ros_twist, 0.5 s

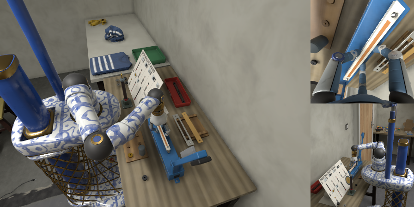R 409 -142 851, 8 -1 -100, 100 0 8, 40, tips 0 -13 147, 30 19 148, -30 19 148. Base. Camera 219 -726 1642, 20 70 -69, 95 -30 -2

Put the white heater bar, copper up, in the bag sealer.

twist: {linear: {x: 0.000, y: -0.001, z: -0.022}, angular: {x: -0.01, y: 0.01, z: 0.00}}
gripper: {position: 0.026}
thumb: {thumb_x: 0.000, thumb_y: 0.000, thumb_z: 0.000}
index: {index_x: 0.000, index_y: 0.000, index_z: 0.000}
middle: {middle_x: 0.000, middle_y: 0.000, middle_z: 0.000}
cmd_vel: {linear: {x: 0.000, y: 0.000}, angular: {z: 0.000}}
